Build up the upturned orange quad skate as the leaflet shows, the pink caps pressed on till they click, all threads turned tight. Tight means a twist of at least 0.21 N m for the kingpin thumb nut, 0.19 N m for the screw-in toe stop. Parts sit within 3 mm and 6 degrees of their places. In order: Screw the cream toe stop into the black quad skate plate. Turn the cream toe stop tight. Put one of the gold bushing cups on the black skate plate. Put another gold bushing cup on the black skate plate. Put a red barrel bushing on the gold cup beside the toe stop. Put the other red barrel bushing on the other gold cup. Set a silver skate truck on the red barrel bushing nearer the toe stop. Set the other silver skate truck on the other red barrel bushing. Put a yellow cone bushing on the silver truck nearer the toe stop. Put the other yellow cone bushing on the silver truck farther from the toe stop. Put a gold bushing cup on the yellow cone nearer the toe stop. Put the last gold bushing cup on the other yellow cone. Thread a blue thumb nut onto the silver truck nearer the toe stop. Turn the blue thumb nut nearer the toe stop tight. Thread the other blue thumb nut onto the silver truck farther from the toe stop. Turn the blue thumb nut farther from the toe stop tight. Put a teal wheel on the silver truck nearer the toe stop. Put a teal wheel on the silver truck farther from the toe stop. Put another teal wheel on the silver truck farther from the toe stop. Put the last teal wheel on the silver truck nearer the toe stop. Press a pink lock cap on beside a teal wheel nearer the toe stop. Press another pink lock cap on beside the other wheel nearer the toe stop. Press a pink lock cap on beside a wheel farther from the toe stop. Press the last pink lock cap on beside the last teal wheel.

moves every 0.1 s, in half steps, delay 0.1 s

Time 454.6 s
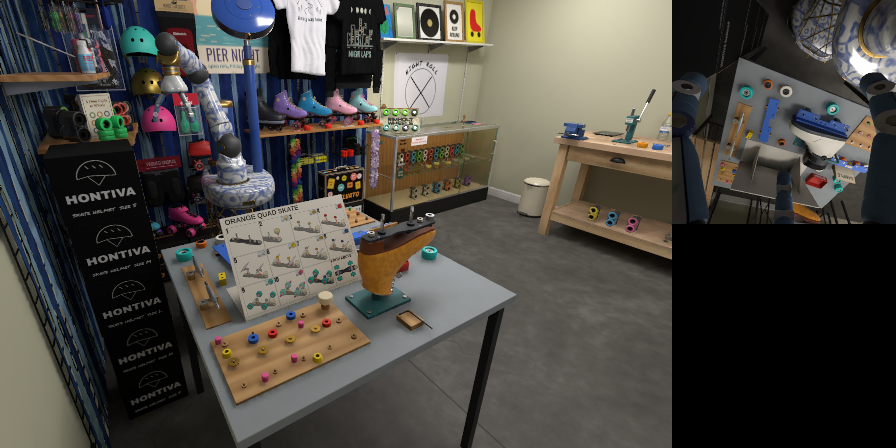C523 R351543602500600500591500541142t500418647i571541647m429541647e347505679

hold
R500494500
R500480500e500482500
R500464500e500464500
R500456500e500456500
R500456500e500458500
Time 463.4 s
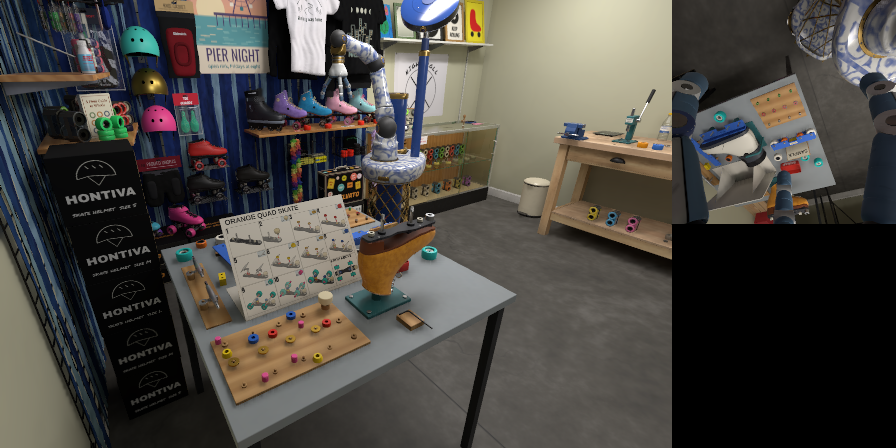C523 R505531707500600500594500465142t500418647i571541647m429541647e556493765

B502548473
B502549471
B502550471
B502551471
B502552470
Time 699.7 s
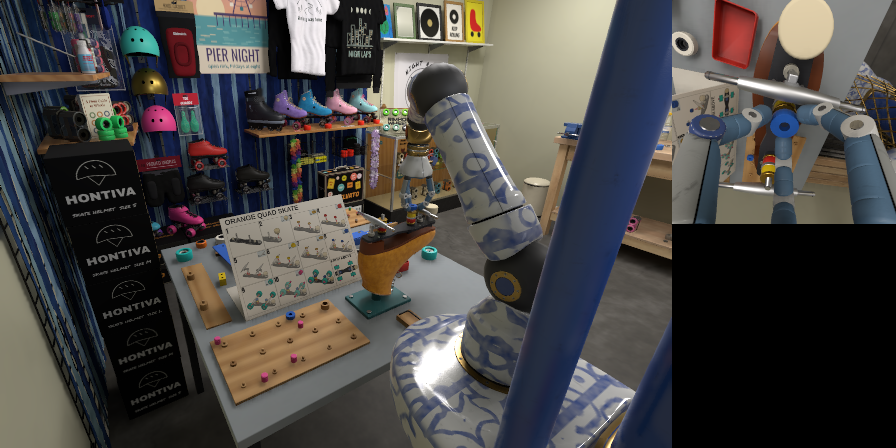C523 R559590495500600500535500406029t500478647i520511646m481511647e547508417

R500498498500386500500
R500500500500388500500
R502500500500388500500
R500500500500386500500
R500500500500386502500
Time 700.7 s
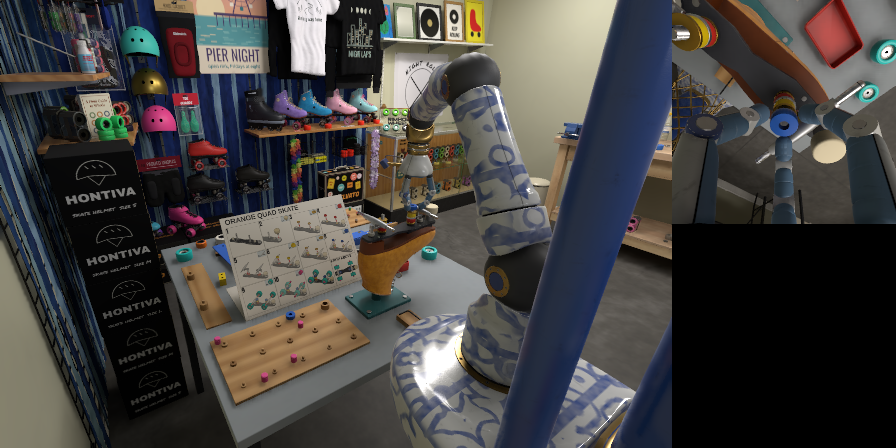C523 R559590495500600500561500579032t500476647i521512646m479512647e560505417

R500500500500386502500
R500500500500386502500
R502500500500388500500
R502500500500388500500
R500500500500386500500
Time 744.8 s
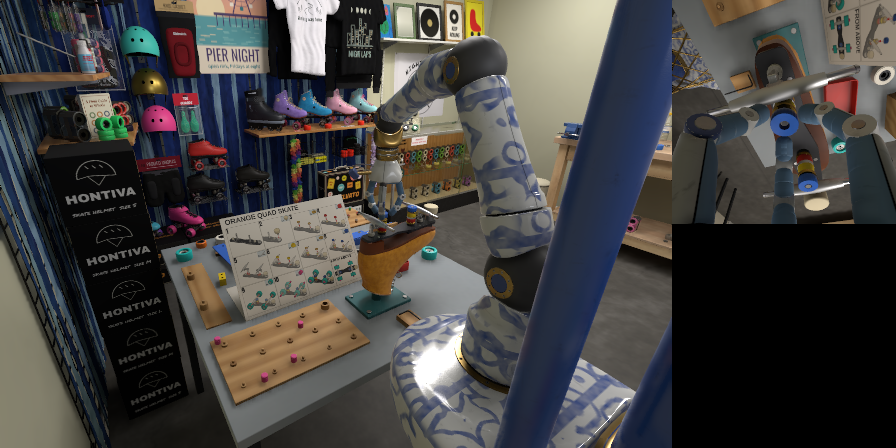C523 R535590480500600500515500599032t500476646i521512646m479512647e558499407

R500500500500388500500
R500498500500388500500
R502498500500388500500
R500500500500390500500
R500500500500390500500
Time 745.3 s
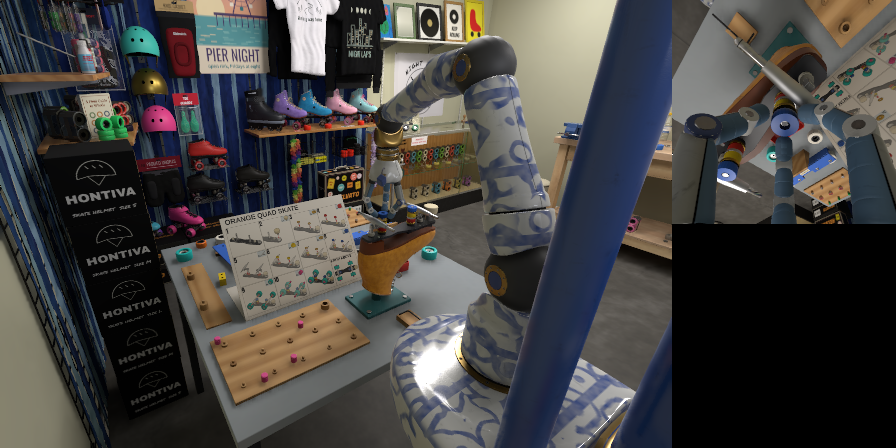C523 R536590480500600500421500562032t500476646i521512646m479512647e562499409

R500500500500388500500
R500500500500388502500
R500500500500390502500
R500500500500388500500
R500500500502388500500
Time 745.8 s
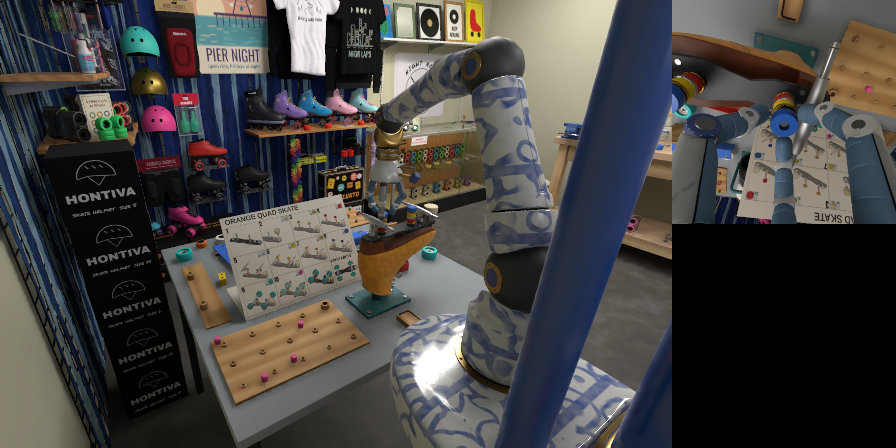C523 R536590480500600500407500463032t500476646i521512646m479512647e566499411

R500500500500388502500
R500500500500388500500
R500500500502390500500
R500502498500390502500
R500506498500396500500
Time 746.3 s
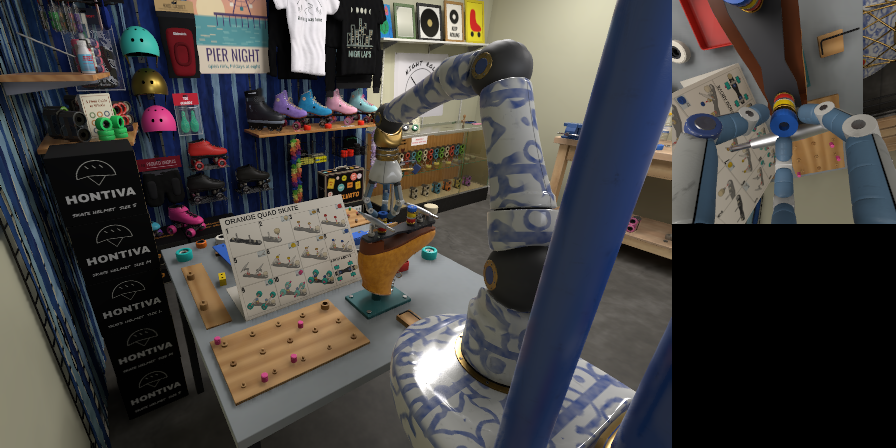C523 R535590480500600500486500401032t500476646i521512646m479512647e571500412

R500506500500434500500m499501500
hold
Rm497503501
R500500500500500500500
R500500500m496504502
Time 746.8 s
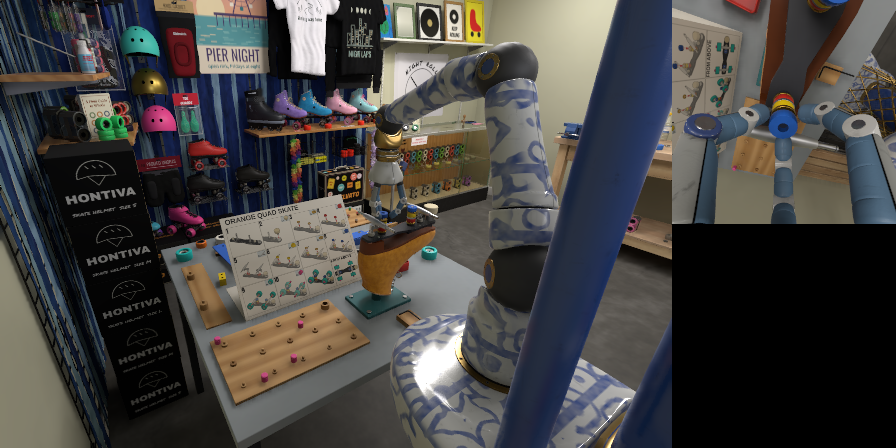C523 R536591480500600500535500406031t500476646i521512646m481511645e573501414

Rm496504502
Rt500502500i498499500m499501502
R500502500500504500500t500505500i496498500m502499501
R500502500500506500500m503499501
Rt500505500i496498500m499501500
R500502500500510500500t500499500i496497500
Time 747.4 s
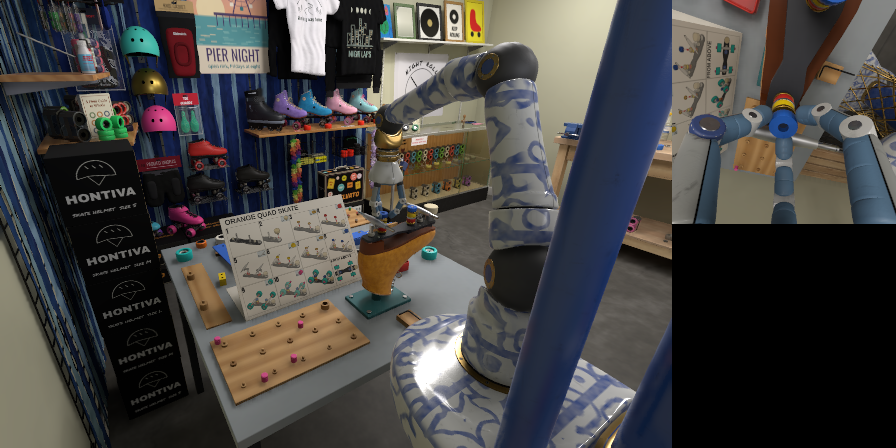C523 R535591480500600500533500406025t500479647i518511647m483510646e573501414

R500502500500548500500t500503498i496498498m504497498
R500500500500588498500t500509496i489494494m511492495
R498500500500608498500t500516493i483492490m518488491
R500500500500612500500t500516493i482492490m518487490
R500500500500612500500
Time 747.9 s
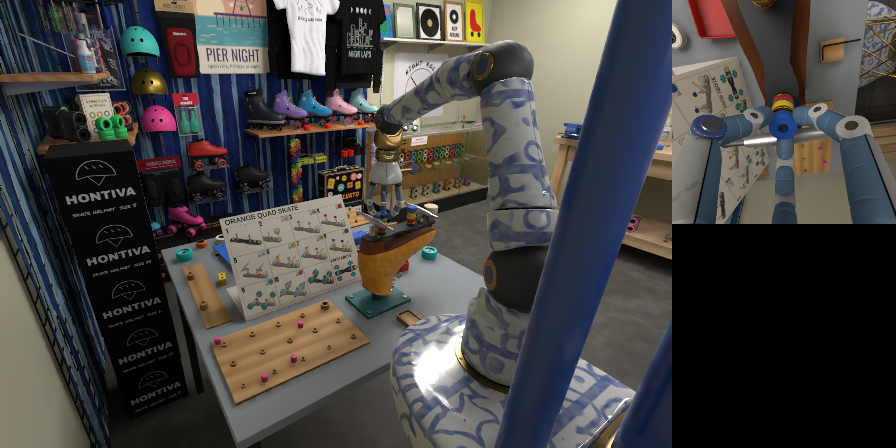C523 R536591480500600500478500402022t500480646i516509646m484511645e570500413

R500500500500612498500
R500500500500612498500
R500500500500612500500
R500500500498612500500
R500500500498612500500
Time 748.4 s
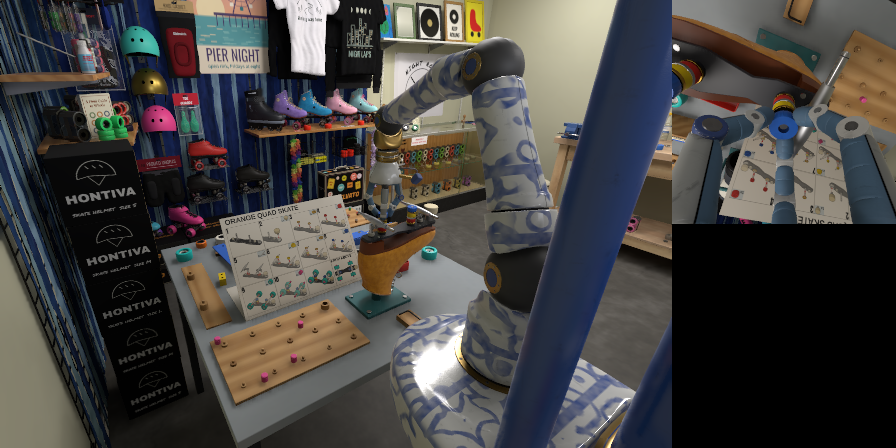C523 R535591480500600500404500470022t500481646i516509646m484510646e565499410

R502500500500612500500
R502500500500612498500
R502500502498612498500m516486490
R502502502500612500500
R502502500500612500500
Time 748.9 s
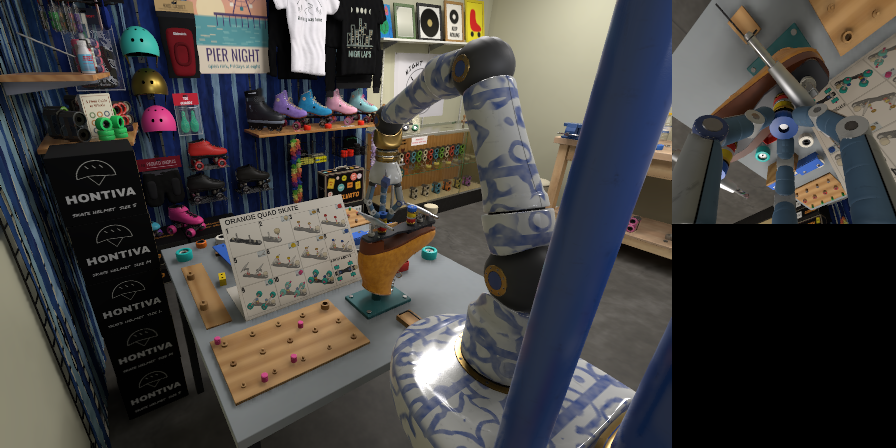C523 R535591480500600500427500569022t500481646i516509646m484511646e561499409

R502500500500612498500
R502500500500612498500
R502500500500612500500
R502500500500612500500
R502500500500610500500
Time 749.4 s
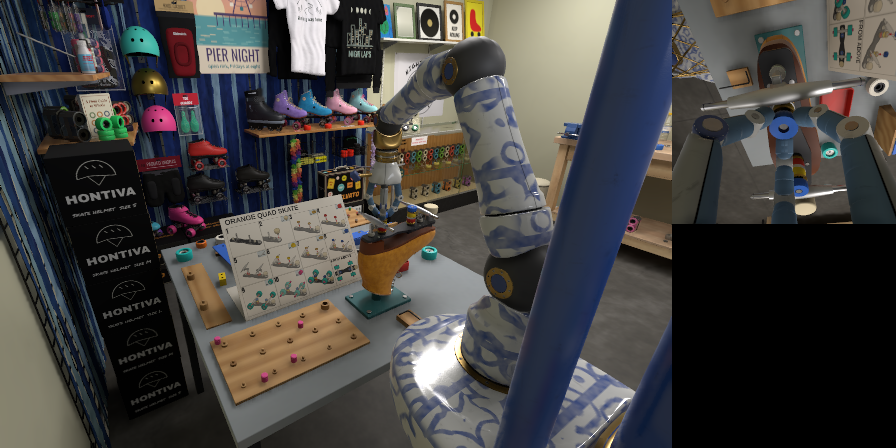C523 R535591480500600500524500597022t500481646i516509646m484510646e557499407

R502502500500612500500i481492490
R500502500500612500500
R500502500500612498500
R502502500500612498500
R502502500500612500500
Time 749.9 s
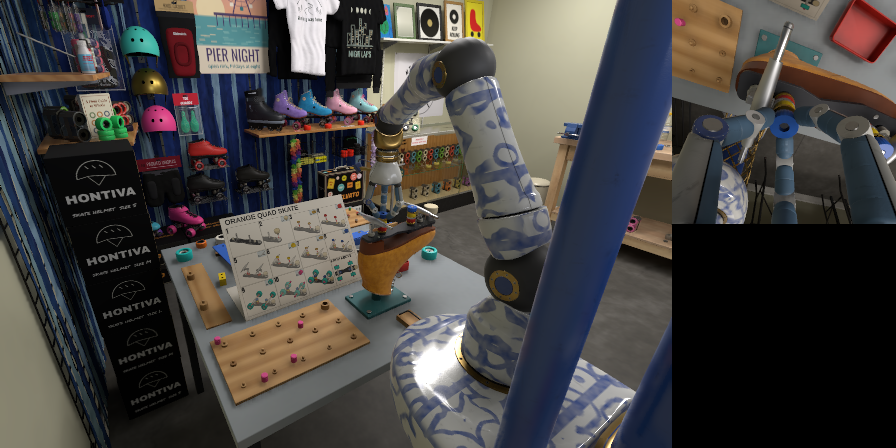C523 R535591480500600500596500528021t500482646i516510646m484510646e552500406

R502502498500612500500
R500500498500614500500
R500502500500612498500
R500502500500612498500
R500500500500604500500
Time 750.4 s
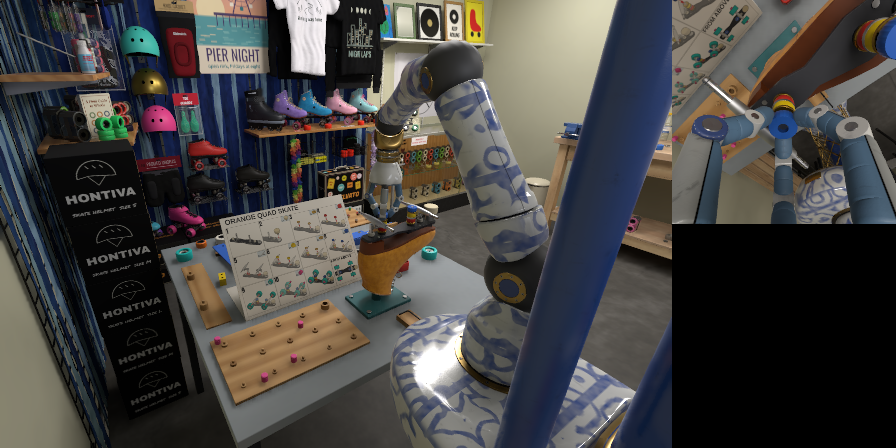C523 R536591480500600500571500430021t500481646i515510646m483509646e547501405

R500502500500564500500
R500502500500522498500
R500502500500504498500
hold
hold
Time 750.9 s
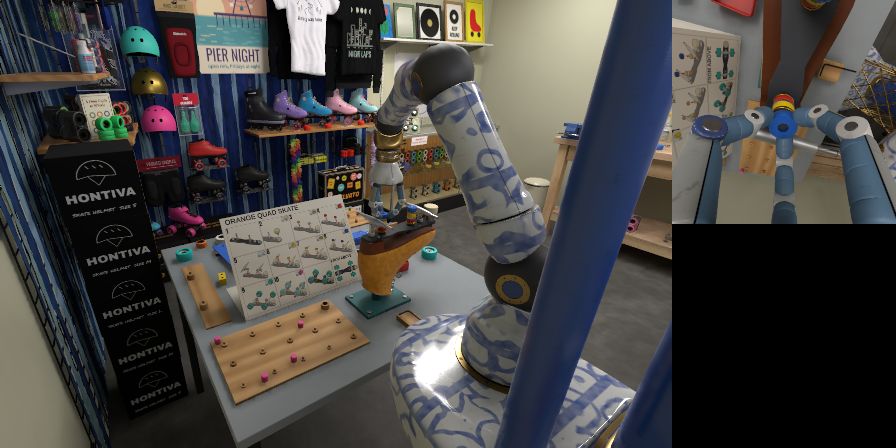C523 R536591480500600500528500404021t500481646i515509646m484510645e544502404

R500502500500496500500t500511495i486494493m512490494
R500502500500494500500t500504498i495498498m504497498
Rt500499500i501500500m500501500
R498502500500490500500t500499500i501501500m499501500
R498498500500450500500t500499500i502501500m498501500
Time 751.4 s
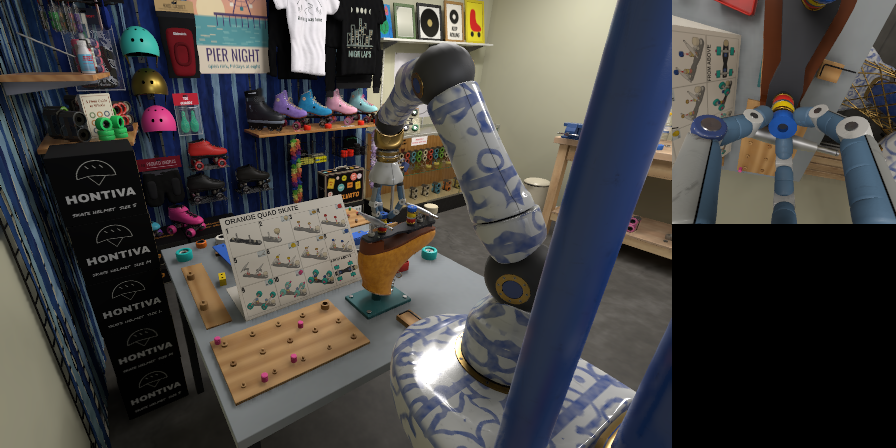C523 R536591480500600500530500405023t500479646i516510646m483510645e544502404

R500496500502408500500t500498500
R502496502502392500500i502501499m497502500
R500496500500388500500t500498500
R500498500500388500500i502501500
R500500500500388500500i502501501m499500501
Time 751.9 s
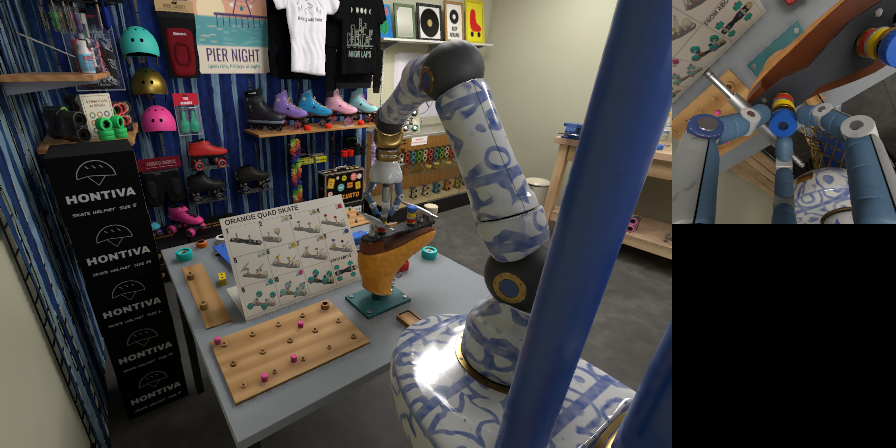C523 R536591480500600500588500452029t500477647i519512646m480511645e548501405

R500500500500388500500m499500501
R500500500500388502500
R498500498500390502500t500498501
R500500498500388500500t500497501
R500500500500388500500t500496501
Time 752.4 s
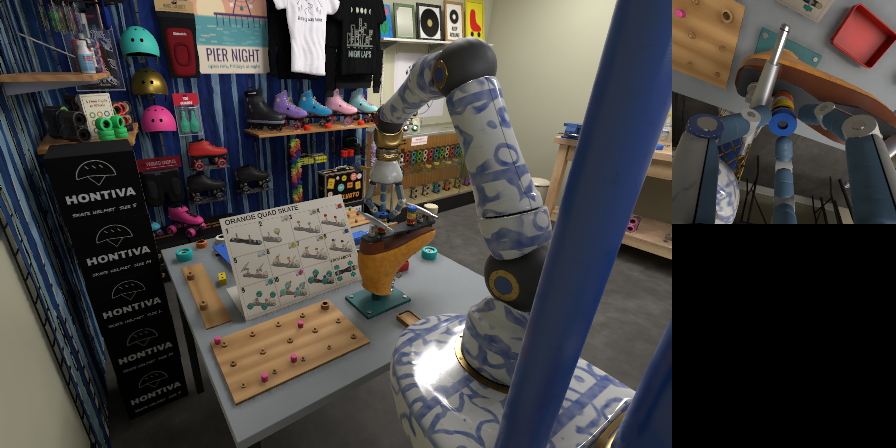C523 R536590480500600500585500553031t500478646i520512647m479512646e553500406

R500502500500388500500
R500502500500388500500t500496501
R500500500500390502500
R500498500500390502500t500499500
R500498500500388500500t500501500
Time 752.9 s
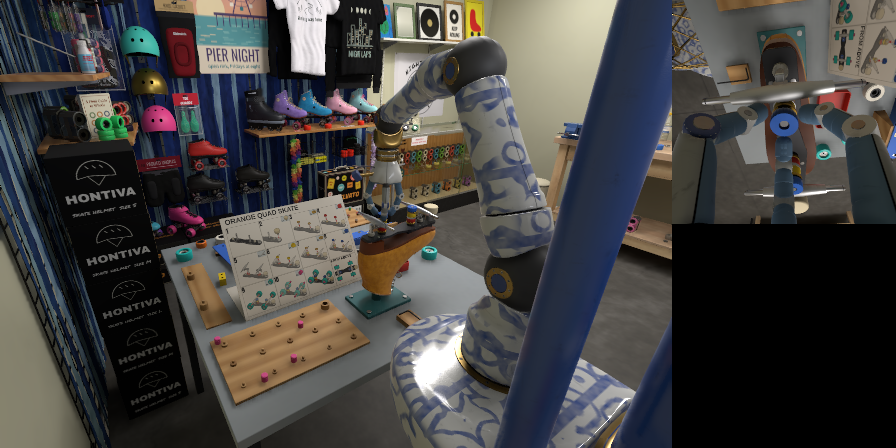C523 R535591480500600500497500600034t500474647i520512647m479512646e558499408

R500500500500388500500t500502500i501500500
R500500500500388500500
R500500500500388500500
R500500500500390500500
R500500500500388500500
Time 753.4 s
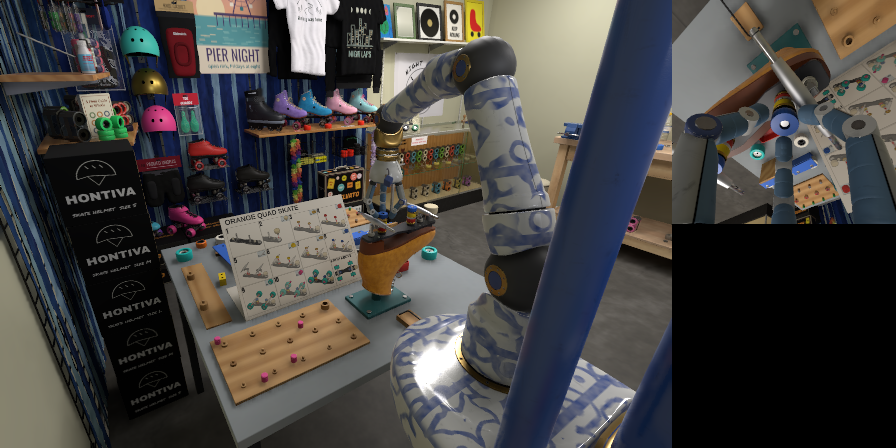C523 R536590480500600500411500546032t500475647i520512646m479512646e562499409

R500500500500388500500i502500501
R500500500500390502500
R500500500500388502500
R502500500500388500500
R500500500502390500500
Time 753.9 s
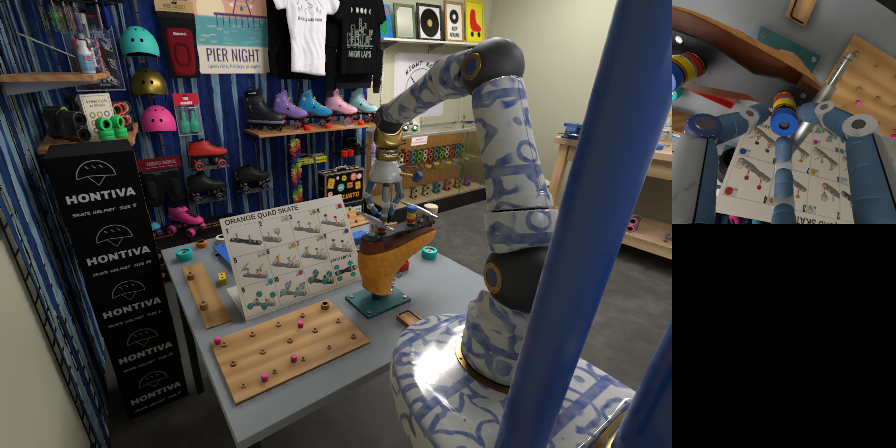C523 R535590480500600500416500446033t500476647i522512647m479512646e566500411

R500500500502390502500i499500500
R500500498500388502500
R500504500500388500500m500501501
R500506500500396500500
R500506498500434500500m498502501
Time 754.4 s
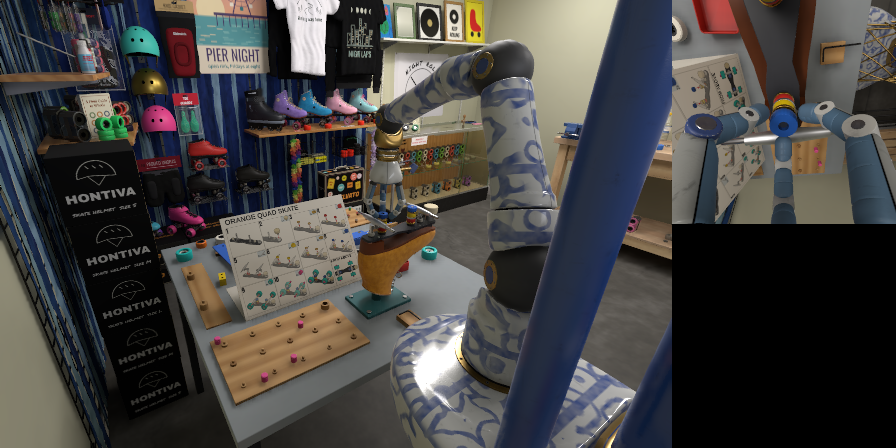C523 R536591480500600500505500400032t500476647i521512647m480511646e571500413

hold
Rm497506502
Rm496507503
Rt500503500i497498500m498506502
R502502500500504500500t500506500i495497500m498504502
R500504500500506500500i495497500
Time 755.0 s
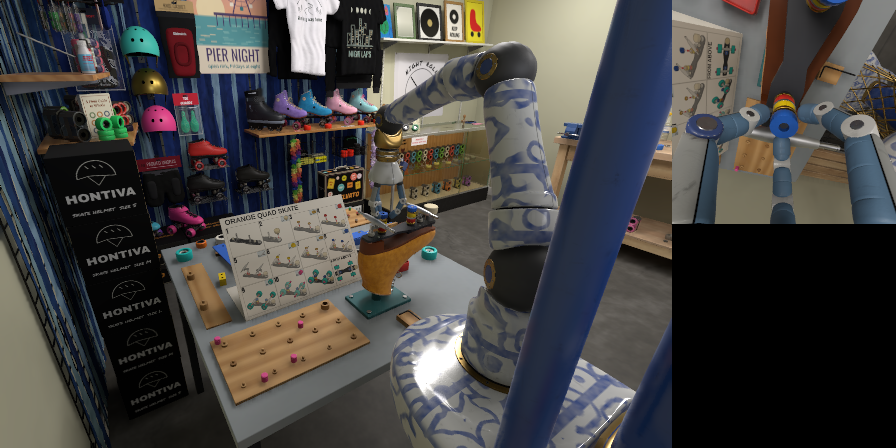C523 R535591480500600500533500406029t500477647i520511647m481509645e573501414

R500504498t500506499i495497499
R500504498500510498500t500502499i497499499m500502501
R500504498500548498500t500507497i491495496m507498498
R500504498500590500500t500512494i484491491m514494494
R500504498498610500500t500516492i479489488m517490491
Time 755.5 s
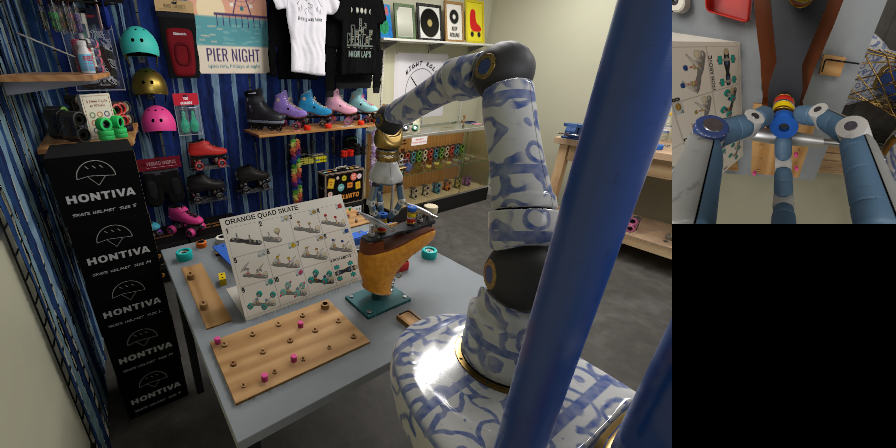C523 R535591480500600500509500400023t500481647i517509647m482510645e572501413

R500502500498616498500i480490488
R500502500500616498500
R500500498500616500500
R500500500500614500500
R500502500498612498500
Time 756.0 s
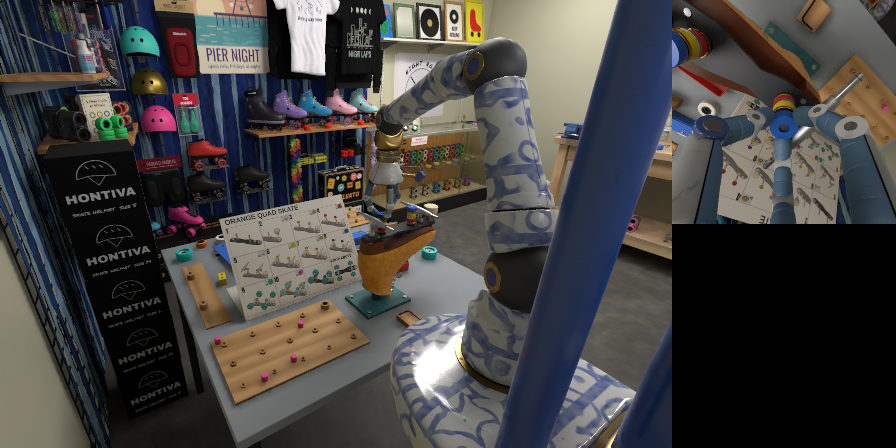C523 R536591480500600500417500444022t500482646i516509646m482509645e567500411

R500500500498612498500
R500500500500612500500
R500500500500612500500
R500502502500612500500i480493489m515489491
R500502502500612498500t500510496i484498494m510490495
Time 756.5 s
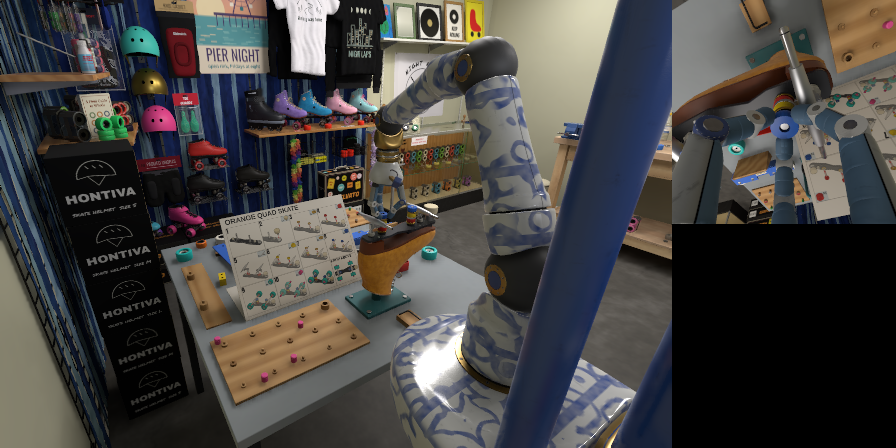C523 R536591480500600500410500544022t500482646i517506646m483510645e562499409

R500502502500612498500t500511495i482498493m511489494
R500502502500614500500t500513494i480498492m513488492
R502502502500612498500t500515493i480494490m516489491
R502502502500612498500
R504502502500612500500i482490490m518491491
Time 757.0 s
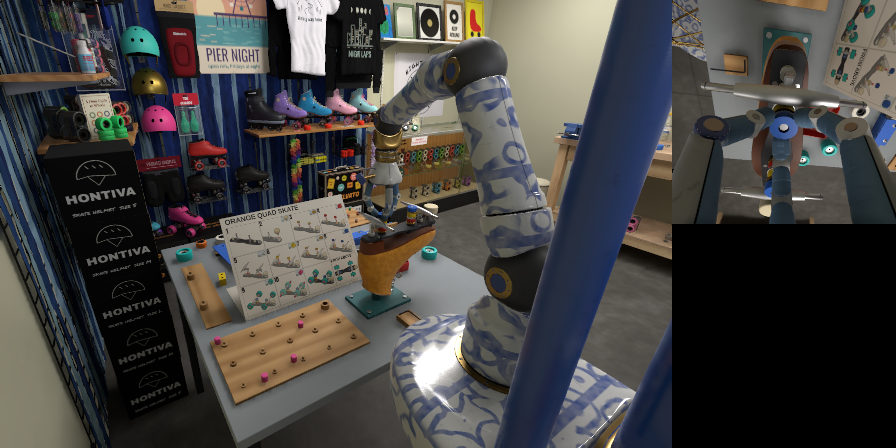C523 R535591480500600500494500600022t500482646i515510646m481507645e558499408

R504500500500614500500
R504500500500614498500
R502502502500612498500
R502502502500612500500t500513494i478492489m515490491
R502502502500612500500
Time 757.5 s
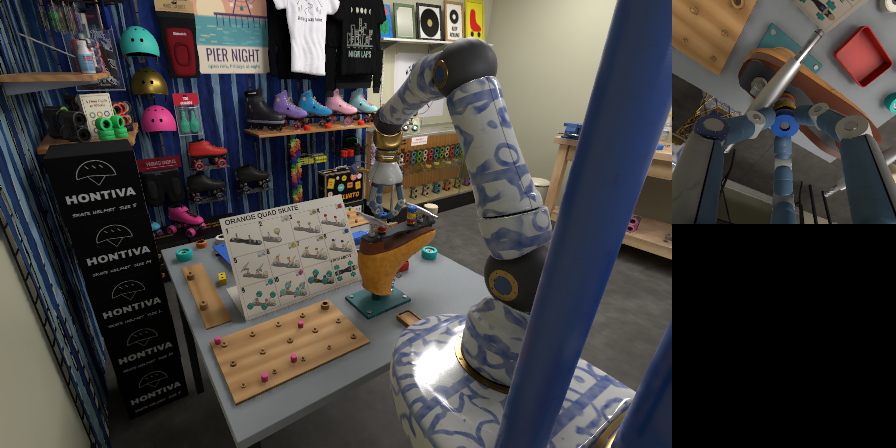C523 R535591480500600500584500554021t500482646i517509647m483508645e553500407

R502502500500612498500
R502502500500612498500
R502502498500612498500
R502502498500612500500
R502502498500614500500
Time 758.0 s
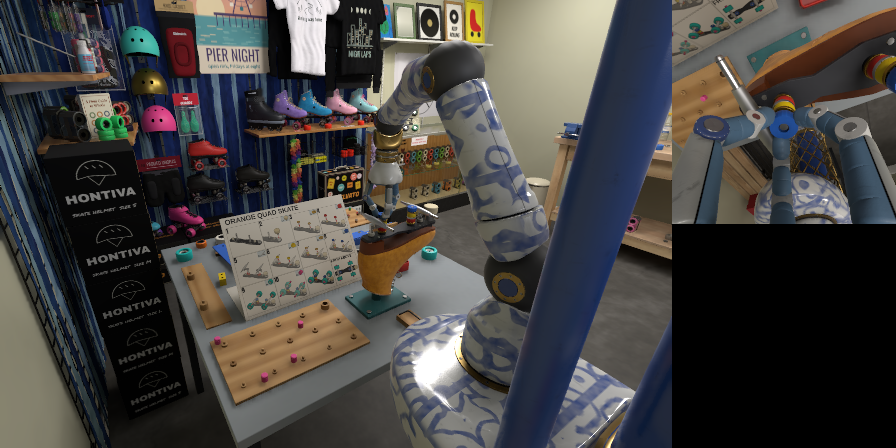C523 R535591481500600500589500454021t500482646i515510647m481507645e548501405

R502500498500612498500i481490489m518492490
R500500498498604498500
R500502498500564500500
R500502500500524500500
Ri480492489m516490491
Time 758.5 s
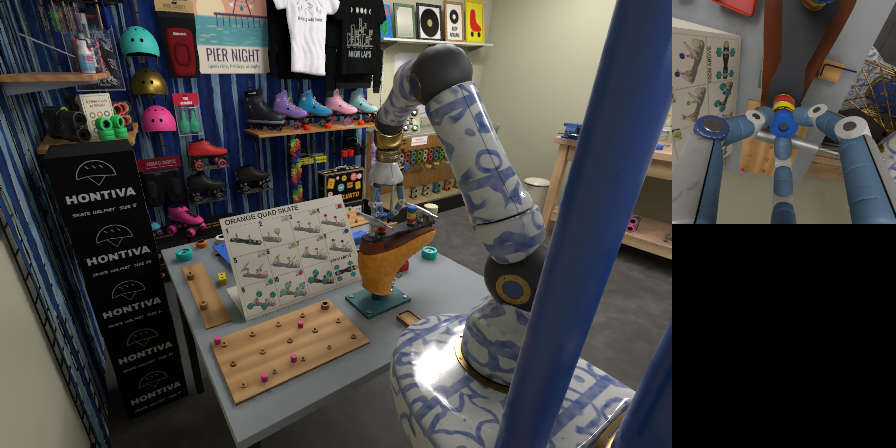C523 R536591480500600500527500404021t500481646i516509647m483509645e543502404

hold
hold
hold
R500502500502496500500t500507497i490496495m508495496
R500502500502494500500t500499500i499500500m501500500
Ri501500500m499500500
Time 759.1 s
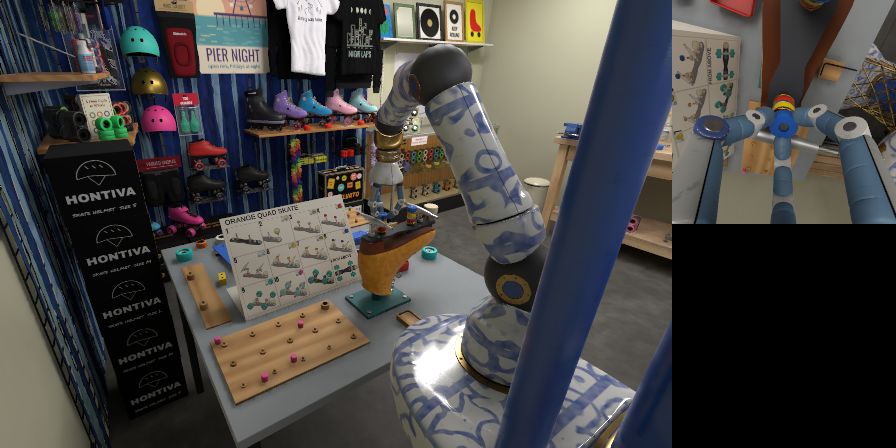C523 R536591480500600500527500404022t500482646i516509647m482508645e543502404

R500500500500490498500t500499500i501501500m499501500
R500498500500452500500t500498499i502501499m498502500
R500496500500410500500t500497500m497502501
R500496500500392500500i502501500m497503501
R500496500500388500500
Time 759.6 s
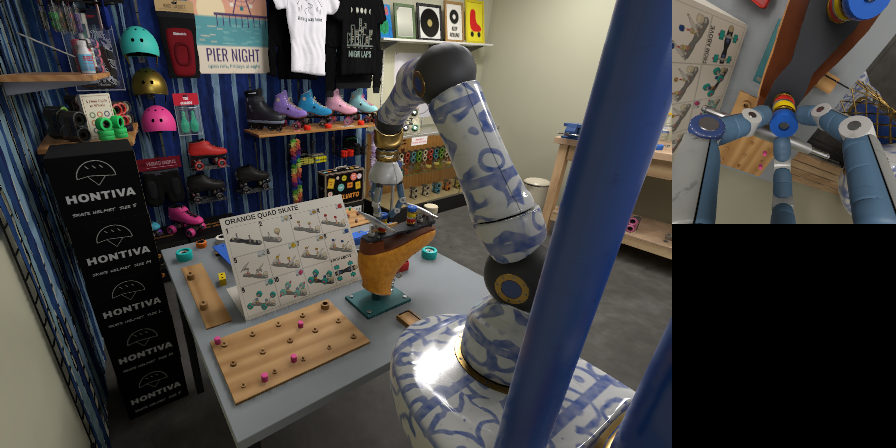C523 R536591480500600500560500420028t500478646i518511646m480510645e545501404

R500498500500388500500t500499500i503501500
R502498500500388502500t500499500i502501500m501501501
R502500500500390502500t500499500
R500500500500390500500
R498500498500388500500
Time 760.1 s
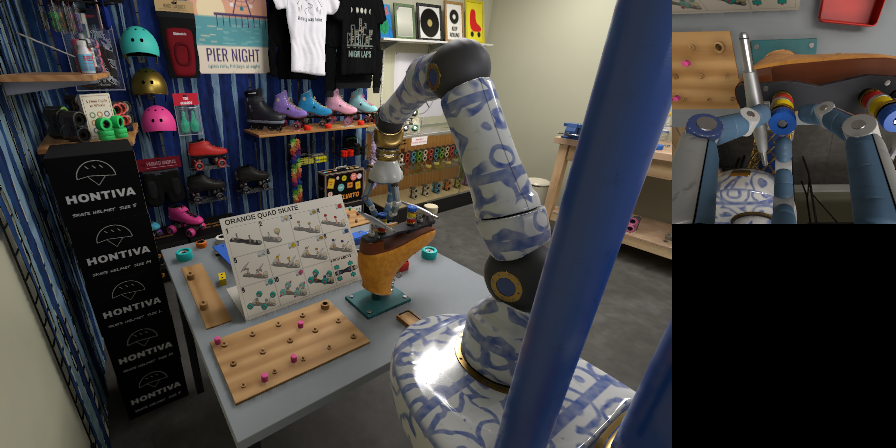C523 R536590481500600500599500512032t500477646i521512647m479512646e551500406

R500500498500388500500t500497501
R500502500500388502500
R500502500500388502500t500497501
R500502500500388500500t500497501
R502500500500390500500t500497501
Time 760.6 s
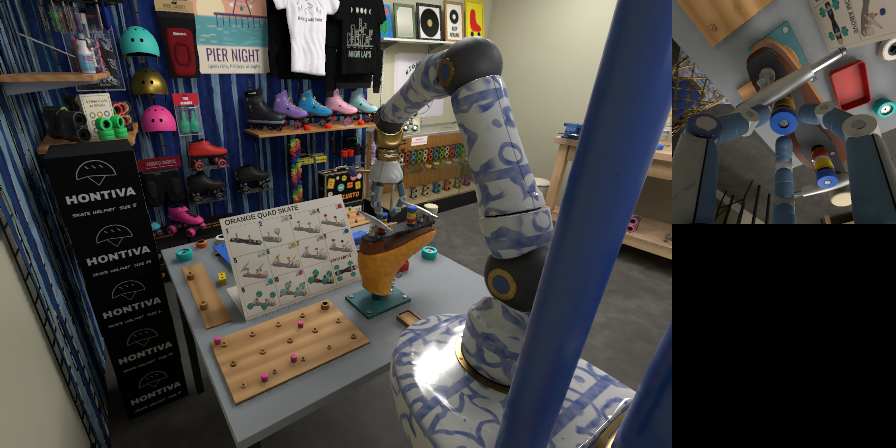C523 R535590480500600500538500592032t500477646i521512647m479512646e556499407

R500500500500388500500t500499500
R500500500500388500500t500501500
R500498500500388500500
R500498500500390502500
R500500500500388502500
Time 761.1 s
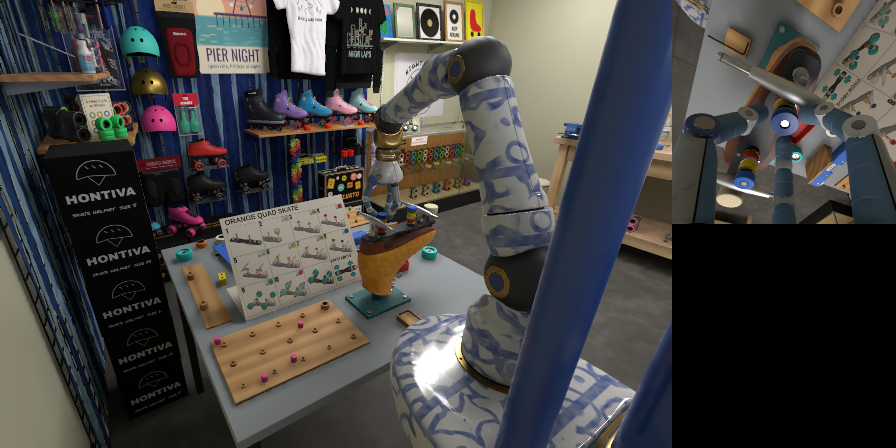C523 R536590480500600500439500579032t500475647i520512646m479512646e560499408

R500500500500388500500i502500500
R500500500500388500500
R500500500500388500500
R500500500502388500500
R500500500502388502500m499500500
